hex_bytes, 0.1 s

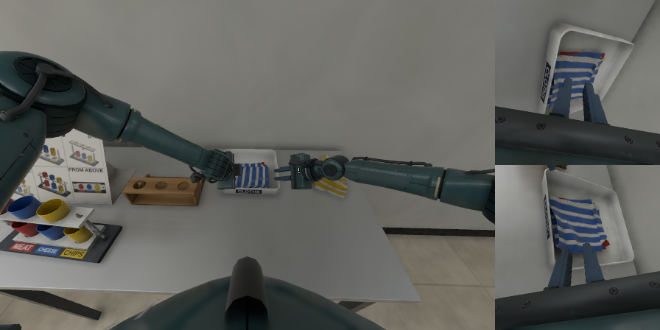R 110 481 465, -63 62 47, 0 -60 80, 18. L -53 475 459, 13 79 60, -5 -60 80, 18. Base. Head 0 43. Camera 583, 0 68 73, 100 0 0

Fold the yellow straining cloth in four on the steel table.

7EB8087C78297D47F3D6E7FE7FD7D48178147E4D6D800800800800800
